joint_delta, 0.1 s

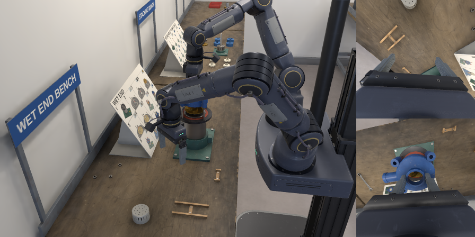R joints -10 27 20 93 -27 73 44, 442 -84 278, 0 0 -100, 8 100 0, 52. L joints 19 32 29 97 -40 63 -105, 479 225 182, 0 0 -100, 73 -68 0, 110. Torso joints 527. Base. Camera 269 1134 888, 17 -84 -52, -98 -18 -3

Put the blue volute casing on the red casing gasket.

R500500499504498497502488 L500500500501500499500500 B500500500
